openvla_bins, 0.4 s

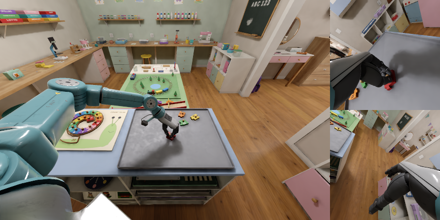R 521 225 10, 0 76 65, 49 -57 66, 96, tips 15 -12 123, 21 106 124, 4 106 125. L 27 133 603, 0 76 65, -99 -11 13, 3, tips 15 -36 125, 24 -53 126, 7 -55 126. Base. Head 29 41. Camera 529, 0 -76 -65

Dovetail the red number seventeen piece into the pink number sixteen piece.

128 128 128 128 128 128 255 128 128 128 128 128 128 128 128 128 92 104 112 125 100 106 0 128 128 128 128 128 128 128 128 128 128 128 128 128 128
